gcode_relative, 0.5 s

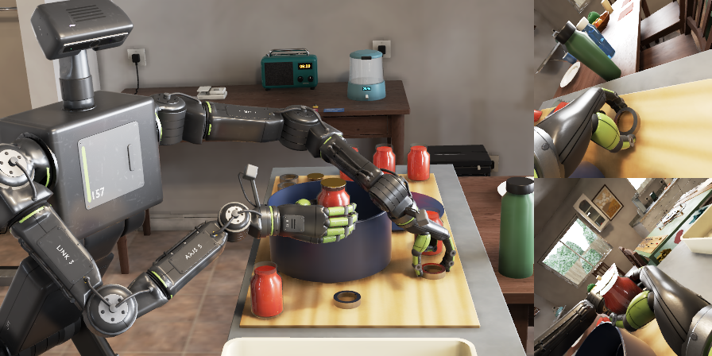R 467 266 1025, 15 98 -9, 99 -15 0, 50, tips 16 13 124, 20 78 125, 4 79 125, -13 80 121, -27 83 109. L 576 478 824, 0 0 -100, -50 -86 0, 51, tips 15 -15 124, 24 -81 125, 6 -80 125, -10 -40 62, -21 -40 56. Base. Camera 1293 -1065 1634, -57 75 -33, 81 59 -5

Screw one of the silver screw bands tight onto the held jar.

T1 G91 G1 X0.0 Y0.0 Z0.0 A0.0 B0.0 C0.0 S35.5
T2 G91 G1 X0.6 Y0.2 Z8.1 A0.0 B0.0 C0.0 S36.0
T2 M100 (thumb) 0.0 1.7 0.9
T2 M100 (index) 0.1 -1.0 0.2
T2 M100 (middle) 0.2 0.1 0.4
T2 M100 (ring) 0.1 -1.0 -3.9
T2 M100 (little) -0.7 -0.9 -3.2
